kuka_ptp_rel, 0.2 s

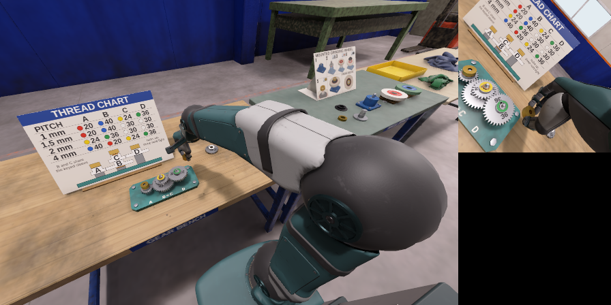R joints -14 -8 121 30 -1, 488 122 1001, 0 -1 -100, 97 25 0, 18, tips 16 28 124, 22 64 124, 4 59 126. Torso joints 491. Base. Camera 16 142 1446, 66 -27 -70, -38 -93 0

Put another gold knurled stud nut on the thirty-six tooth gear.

PTP_REL {A1 -3.80, A2 0.43, A3 0.69, A4 -1.53, A5 -0.25}
GRIP(3.5)
